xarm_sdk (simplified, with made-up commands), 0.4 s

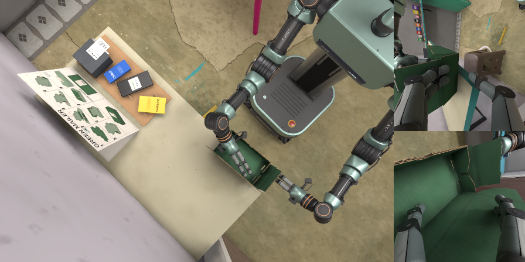R 633 19 936, 13 77 -63, 19 60 77, 126, tips 0 -75 146, 12 74 146, -12 75 146. L 562 170 887, 8 -88 -47, -4 47 -88, 35, tips 0 26 145, 12 -26 146, -12 -26 147. Base. Camera 793 -78 2337, -9 -9 -99, -72 70 0
right.set_servo_cartesian([632.6, 18.6, 935.6, 129.1, -3.9, 167.4])
right.set_gripper_position(850)
right.move_thumb(0.0, -74.7, 145.6)
right.move_index(11.5, 74.0, 146.5)
right.move_middle(-11.5, 74.5, 146.1)
left.set_servo_cartesian([562.2, 170.5, 887.0, -118.0, 0.1, -174.9])
left.set_gripper_position(237)
left.move_thumb(0.0, 26.3, 145.2)
left.move_index(11.5, -25.9, 146.4)
left.move_middle(-11.5, -26.1, 147.1)
base.move(0.0, 0.0, 0.0)

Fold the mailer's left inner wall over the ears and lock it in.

right.set_servo_cartesian([631.6, 17.8, 922.6, 128.2, -4.6, 167.5])
right.move_thumb(0.0, -92.5, 135.3)
right.move_index(11.5, 73.9, 146.8)
right.move_middle(-11.5, 75.1, 146.0)
left.set_servo_cartesian([564.6, 168.5, 885.8, -118.1, 0.0, -174.9])
left.move_thumb(0.0, 26.4, 145.2)
left.move_index(11.5, -24.9, 146.4)
left.move_middle(-11.5, -27.0, 146.8)
base.move(0.0, 0.1, 0.0)
